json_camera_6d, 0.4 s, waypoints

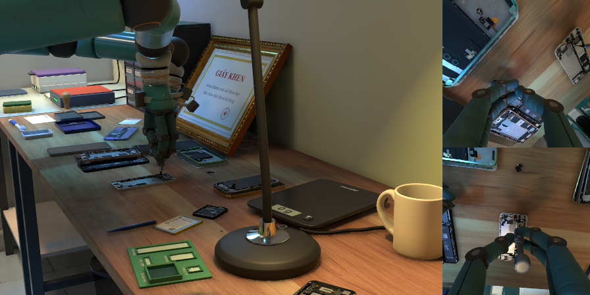R -131 8 1295, 3 97 25, 58 18 -79, 4, tips 0 -10 145, 12 11 146, -12 12 146. L -152 6 1442, -17 98 1, -34 -5 -94, 0, tips 0 6 145, 12 -4 146, -12 -3 146. Base. Camera 391, -2 -97 -25
{"right": {"position": [-0.131, 0.008, 1.295], "rotation": [0.812, -0.170, 0.558, 0.582, 0.184, -0.792], "gripper": 0.004, "thumb": [0.000, -0.010, 0.145], "index": [0.012, 0.011, 0.146], "middle": [-0.012, 0.012, 0.146]}, "left": {"position": [-0.152, 0.006, 1.442], "rotation": [0.923, 0.165, -0.347, -0.344, -0.051, -0.938], "gripper": 0.000, "thumb": [0.000, 0.006, 0.145], "index": [0.012, -0.004, 0.146], "middle": [-0.012, -0.003, 0.146]}, "base": [0.000, 0.000, 0.000]}

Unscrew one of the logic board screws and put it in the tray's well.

{"right": {"position": [-0.130, 0.010, 1.296], "rotation": [0.812, -0.171, 0.558, 0.582, 0.184, -0.792], "gripper": 0.000, "thumb": [0.000, 0.003, 0.139], "index": [0.012, 0.002, 0.142], "middle": [-0.012, -0.001, 0.140]}, "left": {"position": [-0.152, 0.006, 1.442], "rotation": [0.923, 0.165, -0.347, -0.344, -0.050, -0.938], "gripper": 0.000, "thumb": [0.000, 0.004, 0.144], "index": [0.012, -0.002, 0.145], "middle": [-0.012, -0.002, 0.146]}, "base": [0.000, 0.000, 0.000]}
